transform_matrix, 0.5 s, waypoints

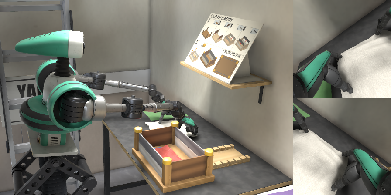R 702 42 817, -3 10 -99, 100 0 -3, 96, tips 15 -12 123, 24 104 125, 7 109 124, -10 40 66, -21 39 59. L 700 238 818, -4 -10 -99, -100 1 4, 96, tips 15 12 123, 23 -106 124, 6 -106 125, -10 -41 66, -22 -39 59. Base. Camera -191 -1497 1660, 37 87 -34, 92 -39 2
right matrix: 0.001 1.000 -0.027 0.702 0.995 0.002 0.105 0.042 0.105 -0.027 -0.994 0.817; gripper: 0.096; thumb: 0.015 -0.012 0.123; index: 0.024 0.104 0.125; middle: 0.007 0.109 0.124; ring: -0.010 0.040 0.066; little: -0.021 0.039 0.059
left matrix: -0.004 -0.999 -0.036 0.700 -0.995 0.007 -0.099 0.238 0.099 0.036 -0.994 0.818; gripper: 0.096; thumb: 0.015 0.012 0.123; index: 0.023 -0.106 0.124; middle: 0.006 -0.106 0.125; ring: -0.010 -0.041 0.066; little: -0.022 -0.039 0.059
base: 0.000 0.000 0.000

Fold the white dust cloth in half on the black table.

right matrix: 0.002 0.999 -0.037 0.700 0.994 0.002 0.106 0.041 0.106 -0.037 -0.994 0.820; index: 0.024 0.106 0.125; middle: 0.005 0.109 0.125; little: -0.021 0.039 0.060
left matrix: -0.006 -0.998 -0.057 0.698 -0.995 0.012 -0.102 0.238 0.103 0.056 -0.993 0.819; middle: 0.006 -0.102 0.127; ring: -0.010 -0.041 0.065; little: -0.021 -0.039 0.059
